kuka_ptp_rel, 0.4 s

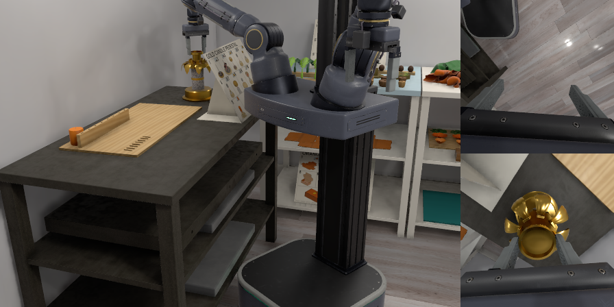R joints 73 47 -69 53 56 84 -19, -35 -769 217, 0 -1 -100, 97 -23 1, 59. L joints 25 -3 -5 102 -19 71 -31, 310 438 329, 0 0 -100, 9 100 0, 110. Torso joints 585. Base. Camera 1226 1123 581, -57 -74 -35, -79 61 -3

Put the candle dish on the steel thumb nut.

R: PTP_REL {A1 -0.11, A2 0.75, A3 0.59, A4 0.85, A5 0.24, A6 -1.38, A7 -0.33}
R: GRIP(51.2)
